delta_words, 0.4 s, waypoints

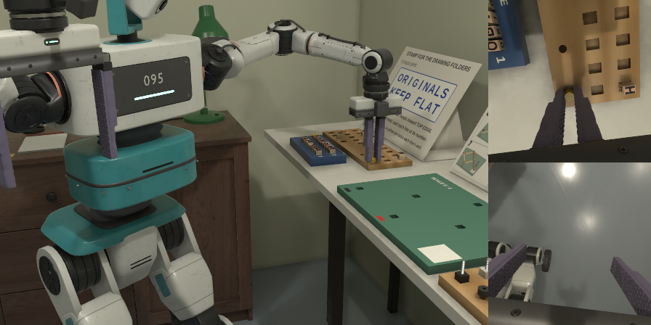R -240 212 633, 0 100 0, -70 0 -71, 128. L 335 467 1358, 0 100 0, 98 0 22, 14. Base. Camera 500, -1 33 94, 100 3 0

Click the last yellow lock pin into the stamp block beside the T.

R right 0 L left 11 up 33 away 14 close 14 B500500500
